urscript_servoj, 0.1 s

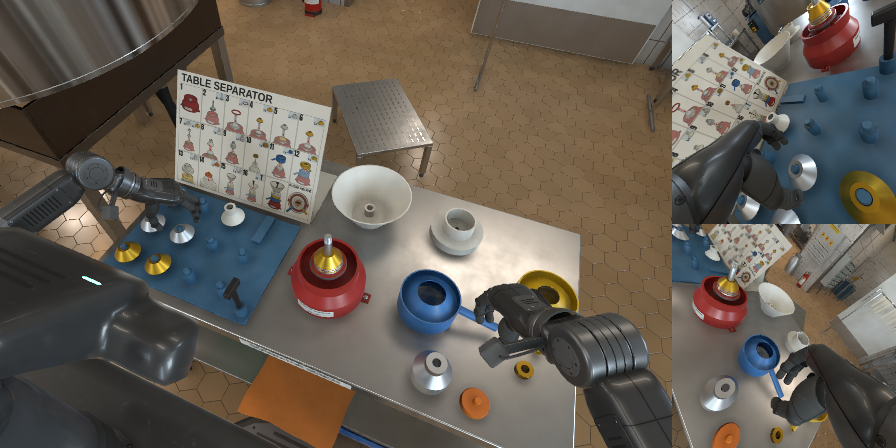R joints 105 89 -96 124 89 -57 6, 397 -328 195, 1 0 -100, 86 50 1, 26, tips 15 26 124, 24 67 125, 7 67 125, -10 41 66, -21 40 59. L joints 21 67 -17 99 88 -63 -34, 448 380 67, 0 0 -100, -71 70 0, 69, tips 15 -5 125, 24 -89 125, 6 -89 126, -9 -40 66, -22 -39 60. Torso joints 257. Base. Camera 62 -188 810, 56 23 -79, 39 -92 1
servoj([1.8338, 1.5571, -1.6825, 2.1676, 1.5534, -0.9869, 0.0988]) # right
rq_move(186) # right
set_thumb([0.015, 0.026, 0.124]) # right
set_index([0.024, 0.067, 0.125]) # right
set_middle([0.007, 0.067, 0.125]) # right
set_ring([-0.010, 0.041, 0.066]) # right
set_little([-0.021, 0.040, 0.059]) # right
servoj([0.3668, 1.1709, -0.2946, 1.7255, 1.5390, -1.0960, -0.5924]) # left
rq_move(73) # left
set_thumb([0.015, -0.005, 0.125]) # left
set_index([0.024, -0.089, 0.125]) # left
set_middle([0.006, -0.089, 0.126]) # left
set_ring([-0.009, -0.040, 0.066]) # left
set_little([-0.022, -0.039, 0.060]) # left
set_torso([0.257])
set_base([0.000, 0.000, 0.0000])

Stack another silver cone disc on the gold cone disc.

rq_move(185) # right
set_thumb([0.014, 0.027, 0.124]) # right
set_index([0.025, 0.068, 0.125]) # right
set_ring([-0.010, 0.041, 0.065]) # right
servoj([0.3617, 1.1667, -0.2963, 1.7214, 1.5360, -1.0897, -0.5980]) # left
set_thumb([0.015, -0.006, 0.124]) # left
set_base([0.000, 0.000, -0.0001])
